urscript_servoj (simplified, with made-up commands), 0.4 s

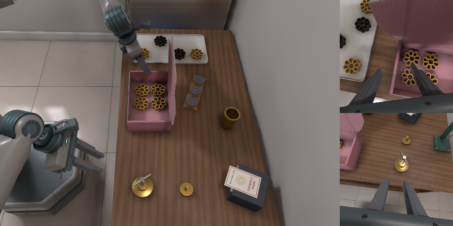R joints 81 67 -63 136 -107 94 65, 543 -333 191, 50 0 -86, -1 -100 0, 35. L joints 93 29 -90 102 -107 89 92, 680 121 119, 34 8 -94, 31 -95 3, 75. Torso joints 661. Base. Camera 695 -633 949, 8 53 -85, 100 -5 6
right: servoj([1.4070, 1.1647, -1.0926, 2.3674, -1.8737, 1.6367, 1.1345])
right: rq_move(184)
left: servoj([1.6280, 0.5014, -1.5762, 1.7818, -1.8714, 1.5556, 1.5986])
left: rq_move(106)
set_torso([0.661])
set_base([0.000, 0.000, 0.0000])

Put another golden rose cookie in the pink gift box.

right: servoj([1.4069, 1.1651, -1.0926, 2.3668, -1.8738, 1.6367, 1.1336])
left: servoj([1.6203, 0.7331, -1.6049, 1.8091, -1.9848, 1.3536, 1.1890])
left: rq_move(100)
set_base([0.000, 0.000, -0.0003])
